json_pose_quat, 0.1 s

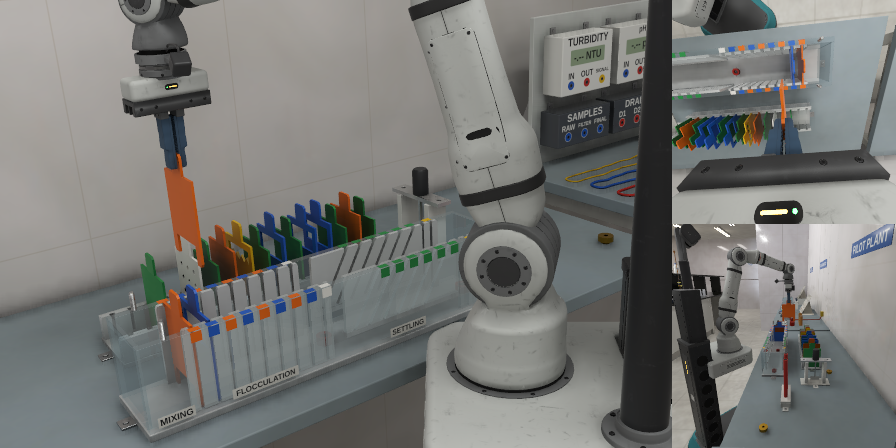R 519 -102 1139, 0 -1 -100, 76 65 0, 3. Base. Camera 138 931 1422, 14 -93 -35, -99 -13 -7
{"arm": {"position": [0.519, -0.102, 1.139], "rotation": [0.002, 0.419, 0.908, -0.002], "gripper": 0.003}, "base": [0.000, 0.000, 0.000]}

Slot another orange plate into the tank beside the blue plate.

{"arm": {"position": [0.489, -0.061, 1.138], "rotation": [-0.003, 0.419, 0.908, -0.001], "gripper": 0.000}, "base": [0.000, 0.000, -0.001]}
